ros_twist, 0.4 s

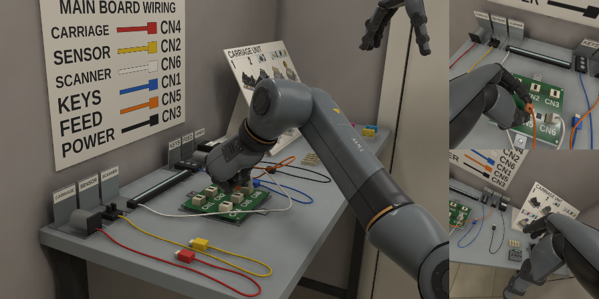R 505 12 310, 0 0 -100, 100 0 0, 96, tips 17 -13 122, 29 106 124, 6 107 125, -18 107 121. L 638 291 59, 31 -55 -78, -53 -78 33, 1, tips 9 -32 123, 24 -54 124, 6 -45 63, -14 -43 56. Base. Camera 49 827 378, 72 -62 -31, -65 -76 3

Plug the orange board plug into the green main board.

right_twist: {linear: {x: 0.000, y: 0.000, z: 0.000}, angular: {x: 0.00, y: 0.00, z: 0.00}}
right_gripper: {position: 0.096}
right_thumb: {thumb_x: 0.000, thumb_y: 0.000, thumb_z: 0.000}
right_index: {index_x: 0.000, index_y: 0.000, index_z: 0.000}
right_middle: {middle_x: 0.000, middle_y: 0.000, middle_z: 0.000}
right_ring: {ring_x: 0.000, ring_y: 0.000, ring_z: 0.000}
left_twist: {linear: {x: 0.006, y: -0.005, z: -0.024}, angular: {x: 0.00, y: 0.00, z: 0.00}}
left_gripper: {position: 0.000}
left_thumb: {thumb_x: 0.000, thumb_y: 0.000, thumb_z: 0.000}
left_index: {index_x: 0.000, index_y: 0.000, index_z: 0.000}
left_middle: {middle_x: 0.000, middle_y: 0.000, middle_z: 0.000}
left_ring: {ring_x: 0.000, ring_y: 0.000, ring_z: 0.000}
cmd_vel: {linear: {x: 0.000, y: 0.000}, angular: {z: 0.000}}
